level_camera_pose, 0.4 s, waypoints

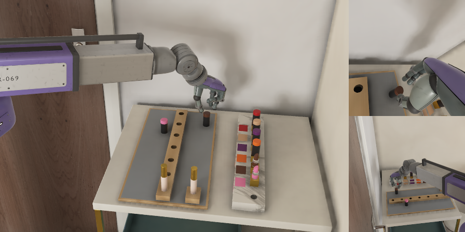R 103 721 1147, 0 100 0, 80 0 61, 31, tips 15 24 122, 24 70 123, 6 70 123, -9 31 78, -18 32 70. Base. Camera 1619, 0 55 83, 100 0 0
R526680537500600500580500561031t500500500i500500500m500500500r500500500l500500500 B500500500

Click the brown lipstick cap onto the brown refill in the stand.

R526686537500600500580500561020t500506500i500494500m500494500r500500499
